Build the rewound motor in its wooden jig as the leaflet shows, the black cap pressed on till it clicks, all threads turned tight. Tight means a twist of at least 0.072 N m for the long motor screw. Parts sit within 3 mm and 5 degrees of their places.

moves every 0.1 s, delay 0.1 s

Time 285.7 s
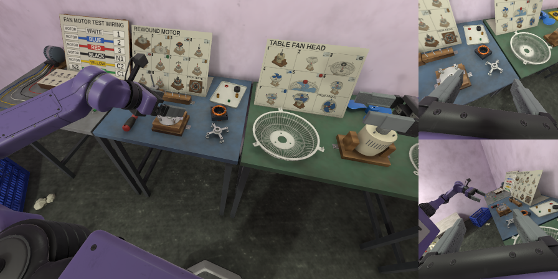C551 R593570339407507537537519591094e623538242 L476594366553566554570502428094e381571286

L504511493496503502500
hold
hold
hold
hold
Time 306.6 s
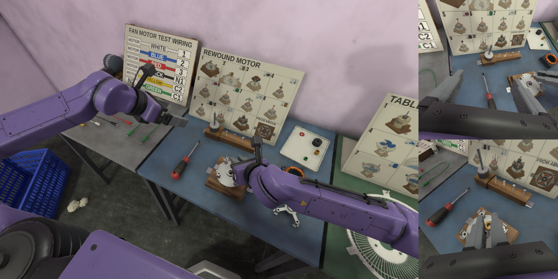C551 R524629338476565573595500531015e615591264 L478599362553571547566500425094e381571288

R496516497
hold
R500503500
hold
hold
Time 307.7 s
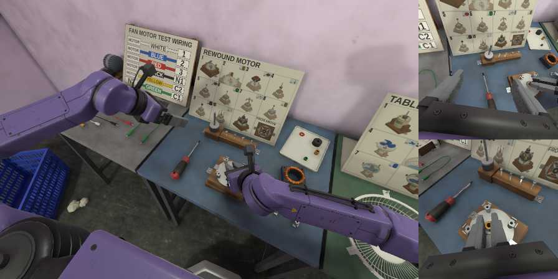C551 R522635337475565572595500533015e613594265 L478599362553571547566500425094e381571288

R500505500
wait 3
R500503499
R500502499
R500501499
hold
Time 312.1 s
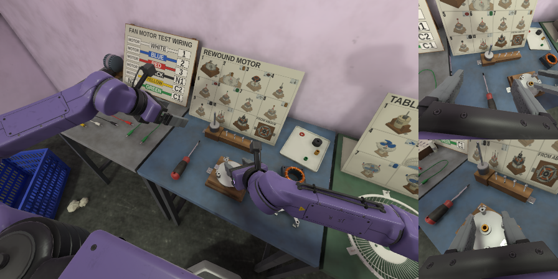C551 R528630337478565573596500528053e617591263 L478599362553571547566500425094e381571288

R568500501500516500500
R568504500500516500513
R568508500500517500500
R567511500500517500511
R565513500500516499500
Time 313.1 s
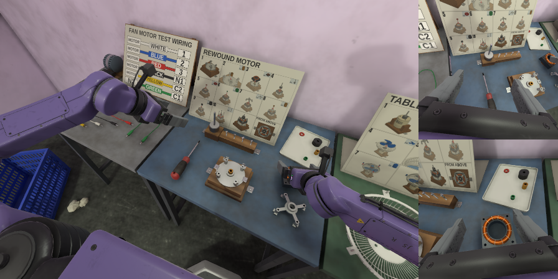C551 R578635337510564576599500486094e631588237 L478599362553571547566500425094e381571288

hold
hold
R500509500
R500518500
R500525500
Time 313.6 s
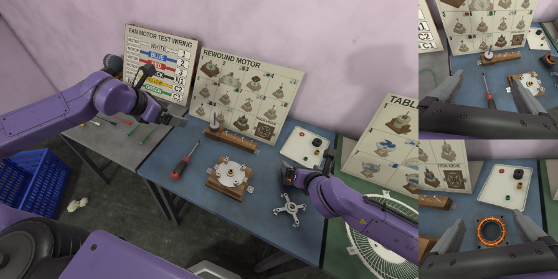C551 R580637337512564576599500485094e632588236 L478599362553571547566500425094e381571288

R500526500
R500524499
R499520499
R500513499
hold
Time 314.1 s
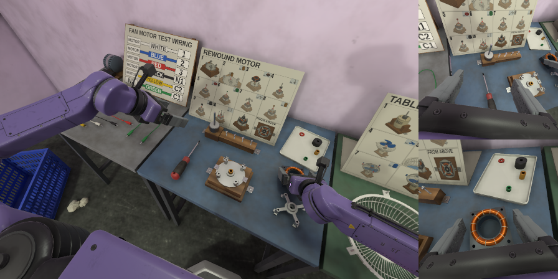C551 R580646337512564576599500485094e631592237 L478599362553571547566500425094e381571288

R500502500
hold
R500500500500501500460
R500500500500501500460
R500500500500500500460
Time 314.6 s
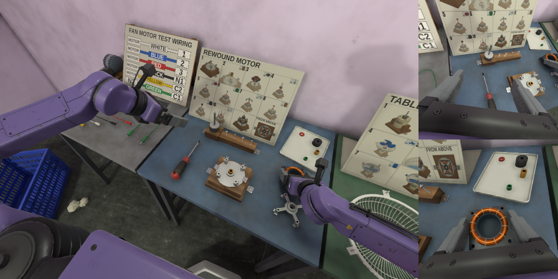C551 R580647337512564576599500484075e630592237 L478599362553571547566500425094e381571288

R500500500500500500490
R500500500500500500490
R500500500500500500490
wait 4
R498486500
R494472500500501500500
R478460501501504500500
R460457501501506500500e488494536
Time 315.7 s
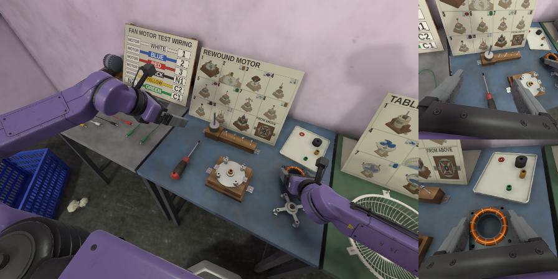C551 R579645337512565575599500484076e630591237 L478599362553571547566500425094e381571287

R444458500501508500500e478498552
R437461501501509500500
R434467500501510500500
R433473500501511500500
R431480500501511500500
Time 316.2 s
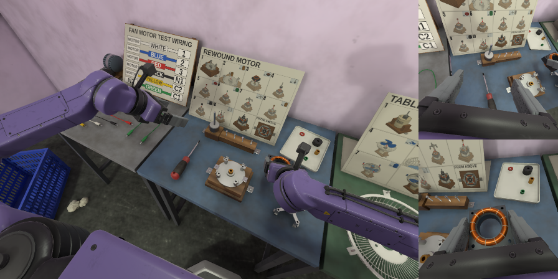C551 R560629337521565573596500473076e622588257 L478599362553571547566500425094e381570288

R430486500501511500500
R430491499501510500500
R434496499501510500500
R450505498501507500500
R469513498
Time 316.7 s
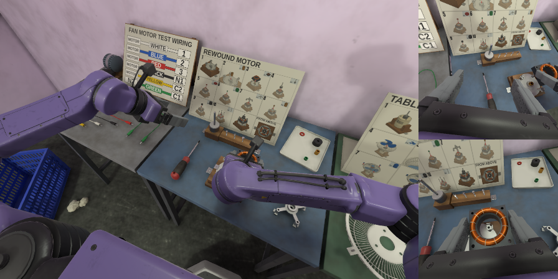C551 R532625337533564569591500458076e596582281 L478599362553571547566500425094e381570288

R487513498
R497507499
R500501499500500501500
hold
hold
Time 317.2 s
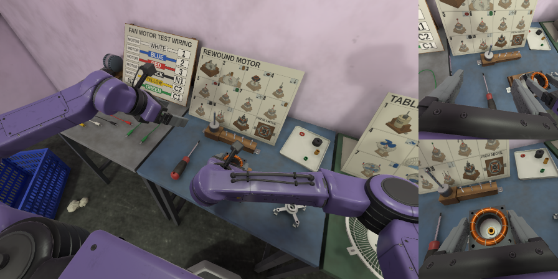C551 R524629337535564568589500455076e587583285 L478599362553571547566500425094e381570288

hold
hold
R500501499
R500503499
R500506499
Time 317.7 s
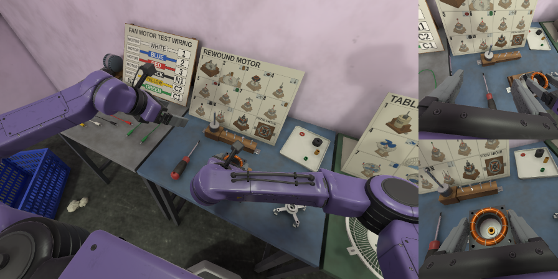C551 R524629337535565568589500454076e587583285 L478599362553571547566500425094e381570288

R500505500
R500505499
R500505499
hold
hold
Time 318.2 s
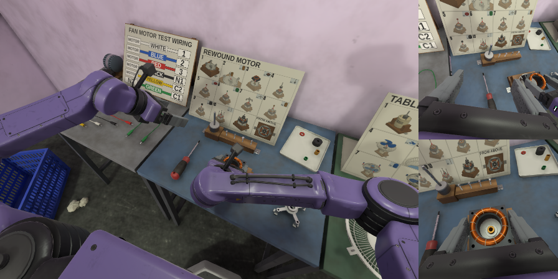C551 R524632337535564568589500454076e587585284 L478599362553571547566500425094e381571288

hold
R500501500500500500514
hold
hold
hold
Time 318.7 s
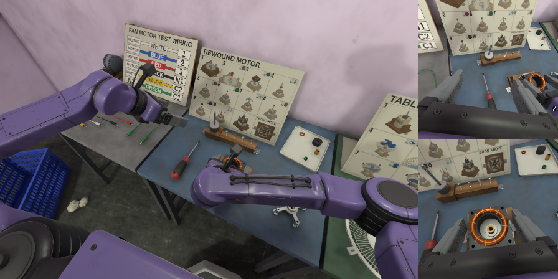C551 R524632337535564568589500454090e587585285 L478599362553571547566500425094e381571288

R500493499 L503503502500499500494
R499479496 L509509506500496500500
R508470499501499500495e509486499 L518518512500493500487
R524470509501497500500 L528528519500489500500
R543478521501495500493 L535535524501486500486
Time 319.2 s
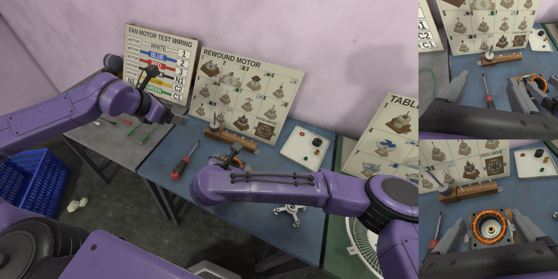C551 R524627337534564569589500455085e587582285 L480601364552571548568500427075e383570291

R556487530501493499500 L540540527501484500500
R562493533501492499494 L542542528501483500486
R563496534502492499500 L542542527501482499500
R562496534502492500494 L538538525502483499491
R562496534502492500500 L533533522502485499500
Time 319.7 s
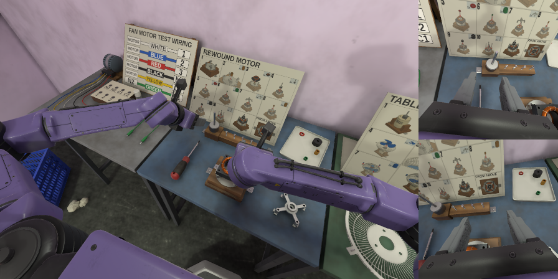C551 R545621348528563572593500463072e606585274 L495617375540571558582500443047e396572311

R562496534502492500494 L525525516501489500500
R563496534502492499500 L517517511501493500500
R562499535502492499495 L509510506
R560504536502492499500e514509478
R557511538502493500495e508512484 L501501501500499500497
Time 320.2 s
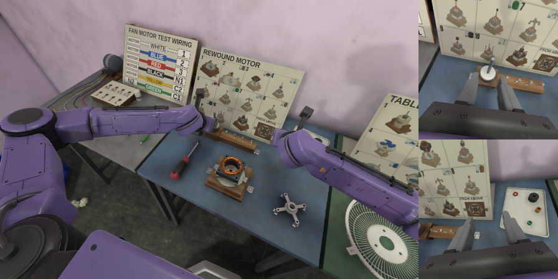C551 R570620362520562576597500474055e619588261 L505628382531570565590500457038e409575322

R554520539502493500500 L501500500500499500497
R551527540502494500495
R546535540502494500500
R542538539502494500496
R538541538501495500500
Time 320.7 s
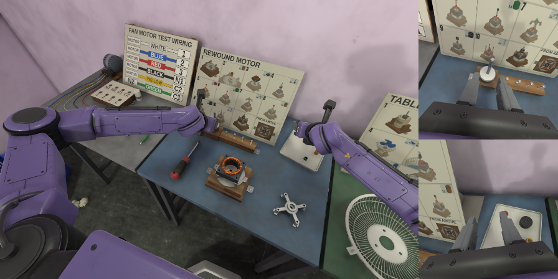C551 R593628379513560579599500484045e619593258 L506628382530570565591500458035e410575323

R531536533501496500500
R523528525501497500500
R514518515
R506509507
hold
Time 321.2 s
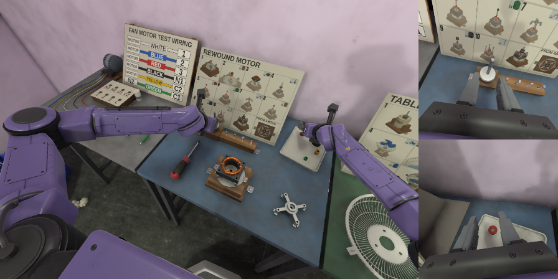C551 R606642391508559580599501489041e612596264 L506628382530570565591500458035e410575322

hold
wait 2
R500500500
L501502503500501500496
L504507509
L508511516500501500496
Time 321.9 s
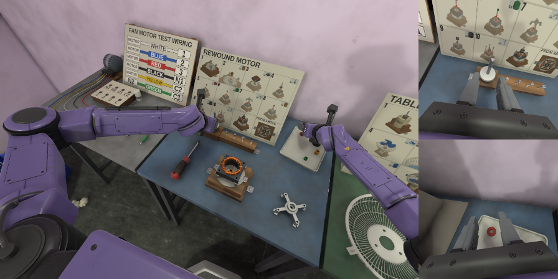C551 R606643392508559581599500489041e612597265 L506628382530569565591500458034e410575323

L510512520e513508507
L510510520e514508507
L508507518
L506505513
hold
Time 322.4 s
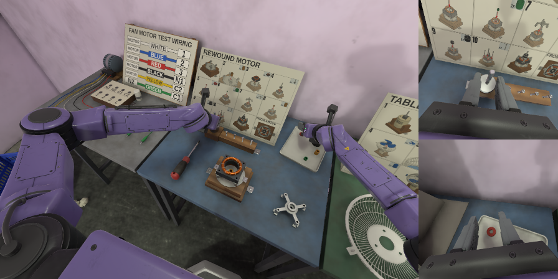C551 R606643392508559581599500489041e612597265 L509633389531570565590500457030e415578325

hold
hold
L500499500500500500470
hold
hold
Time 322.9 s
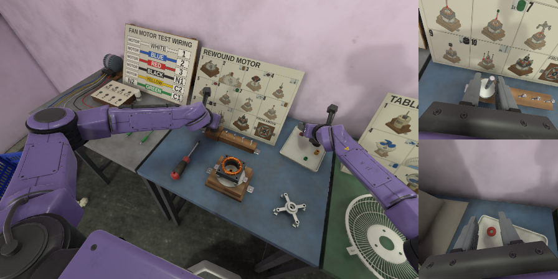C551 R606643392508559581599500489041e612597265 L510633391531570565590500457030e417578326

hold
L500500500
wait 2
L500489500
L500477499
L501465495
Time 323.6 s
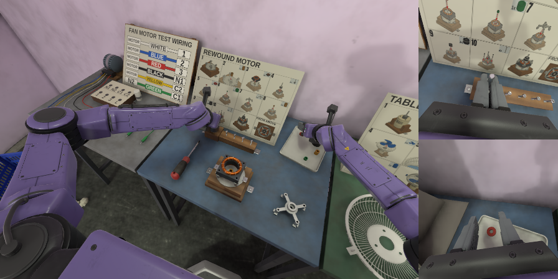C551 R606643392508559581599500489041e612597265 L510632391531570565590500457007e417578326

L503461487
L507462470501499499500
L511466453501498499500
L514470440501497499500
L515473435501497500500
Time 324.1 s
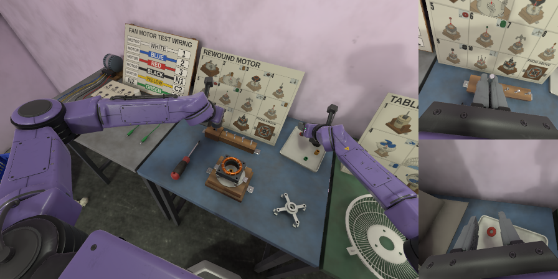C551 R606643392508559581599500489041e612597265 L513618381531569566591500458007e415572325

L516473434e510486505
L516473434501498500500e516484507
L516475434501498500500e523484509
L515480434501497500500
L515488436
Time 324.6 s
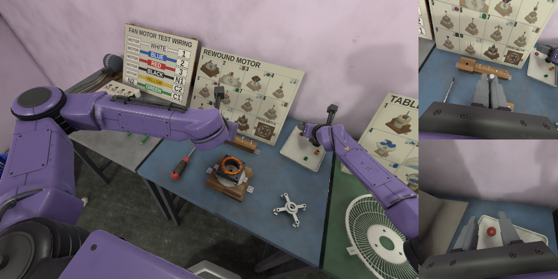C551 R606643392508559581599500489041e612597265 L519607354528568567592500461007e419566327

L513498442501498499500
L510512460
L505523479
L501529493
L500527498
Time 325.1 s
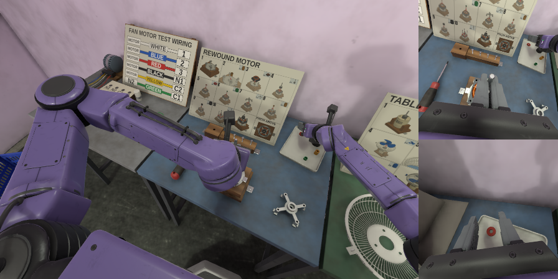C551 R606643392508559581599501489041e611597265 L523609337527567569593500463007e431561331

L500518499
hold
L500502499
hold
hold
hold
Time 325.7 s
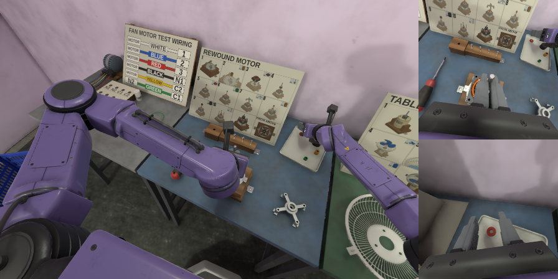C551 R606643392508559581599500489041e612597265 L523616336527567569593500463007e432565332

L500501499
L500503499
L500505499
L500505500
L500505500
L500505500
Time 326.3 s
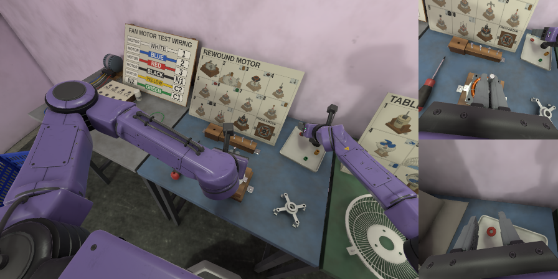C551 R606643392508559581599500489041e612597265 L523617336527567569593500463007e433565332

L500504499
hold
hold
hold
L500506500
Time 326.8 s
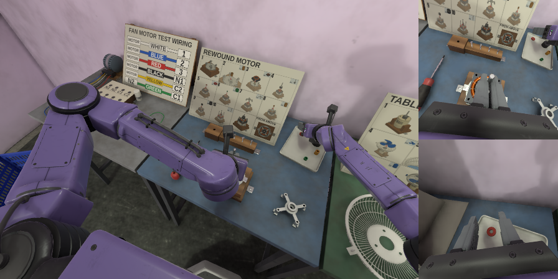C551 R606643392508559581599500489041e612597265 L523619336527568569593500463007e433566332

L500513500
L500518500
L499517499500500501517
L499511499
hold
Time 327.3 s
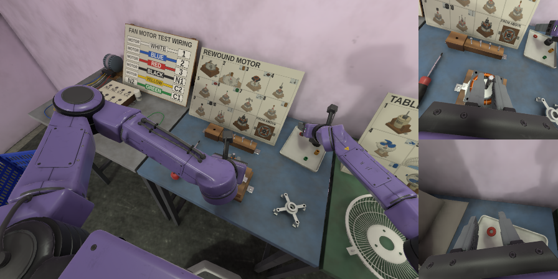C551 R606643392508559581599500489041e612597265 L524624336527567569593500463025e434568332

hold
R500502500 L500499499
R500510501 L497490493
R500519501 L494479486
R499524500 L489466484
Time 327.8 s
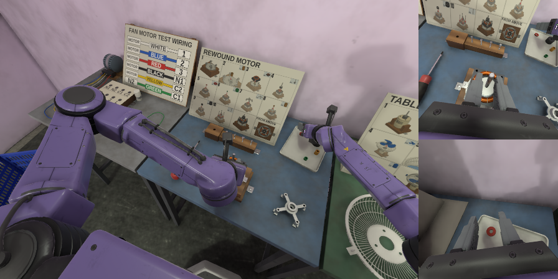C551 R606644392508559581599500489041e611597265 L523624335527568569593501463024e434569332

R499522500 L485458489500499500500
R499515499500499499500 L482452505500498500500
R500507500 L481450522500497500500
L478451536500497500500
R500500500500500500500 L475455542500496500500
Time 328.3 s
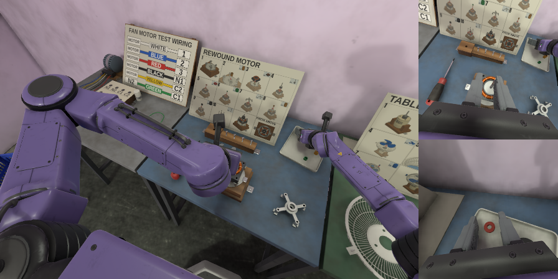C551 R606651392508559581600500490041e609600266 L517606336526568569594500465024e427560330

R500500500 L467466545500496500500
R500500500500500500460 L460478547500495500500
L454496546500495499500
R500500500500500500500 L451509544501494499500
L449520541501494500500
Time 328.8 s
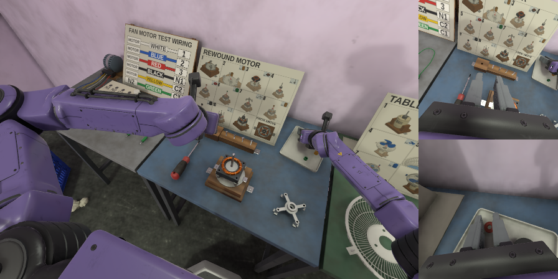C551 R606651392508559581600500490020e609600266 L502595355522568570596500471024e408560320

R500500500 L449523540501494500500
L449525539500494500500
L450525538500495500500
L454523535500495500500
L459520530501496500500
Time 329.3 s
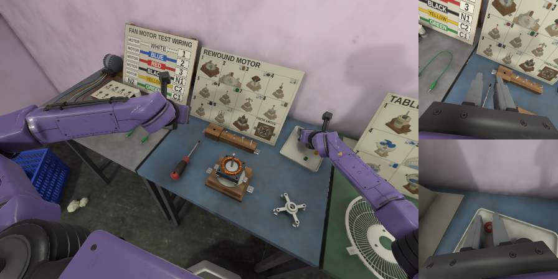C551 R606651392508559581600500490020e609600266 L481605371516567572598500478024e393568307

L470514522501497500500
L481510514
L491504507500499500500
L497502503500499500500
L499500501
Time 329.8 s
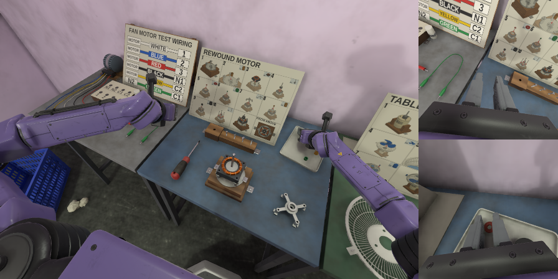C551 R606651392508559581600500490020e609600266 L471610379514567573598500481024e388570301

hold
hold
R498485499e505498497
R495471495
R484459485500498500500
R472457473500497500500
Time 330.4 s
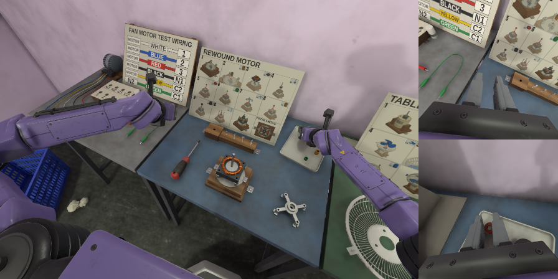C551 R605646391508559581599500490020e610599265 L470610379513567573598500482024e388570301

R461458464500496500500
R456459460500495500500
R454460459500495500500
R454460459499495500500e517487481
R454461458499495501500
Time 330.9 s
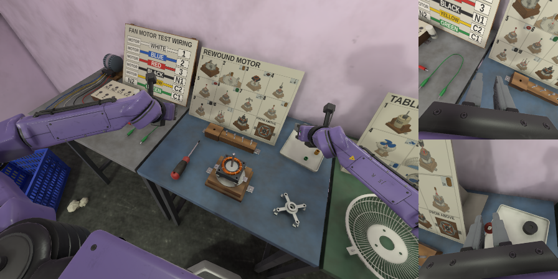C551 R589628377504558581600500496019e621593256 L470610379513567573598500482024e388570301

R454461458499495501500
R452464458500495500500
R450467459500495500500
R446472459499494500500
R444478459499494500500e498493507
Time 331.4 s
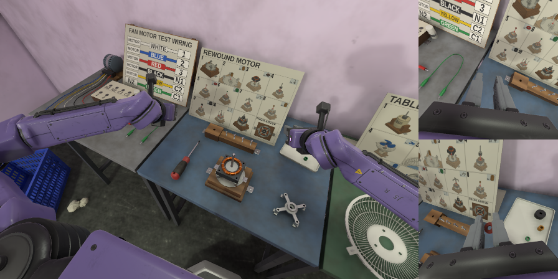C551 R570614359498558581600500503019e626588251 L470610379513567573598500482024e388570301

R440484460499493500500
R438491461499493500500
R436496463500493500500
R436500464500493500500
R438501466500494500500
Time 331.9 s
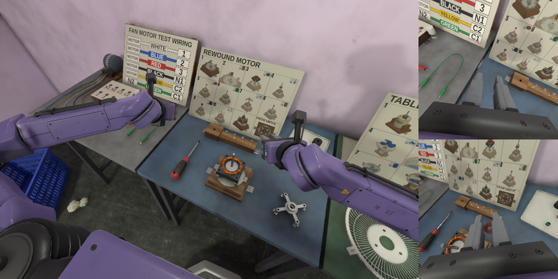C551 R545608343490558581599500512019e623585256 L470610379513567573598500482024e388570301

R443501468500494500500
R455502475499495500500e480502523
R469501482
R483500490
R493500496500499500500
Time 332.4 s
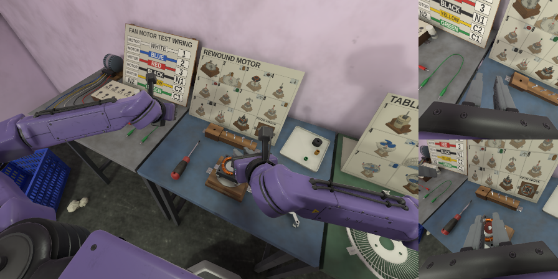C551 R526609332485559579598500519019e615585266 L470610379513567573598500482024e388570301

hold
hold
hold
R498500507
R495500514
R493501518
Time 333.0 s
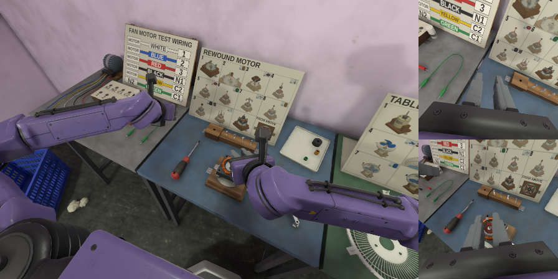C551 R524609332484559579598500520019e614585268 L470610379513567573598500482024e388570301

R494501517
R496502511
R498503505
R500504501
R500505499
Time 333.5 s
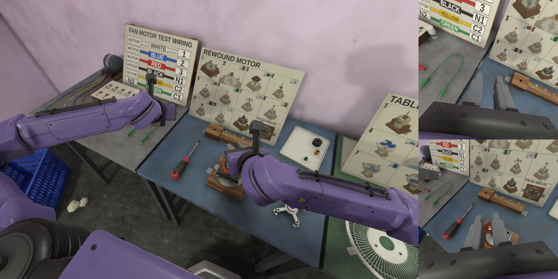C551 R522610338484559579598500520019e611586270 L470610379513567573598500482024e388570301

R500506500
R500506500
hold
hold
R500501499
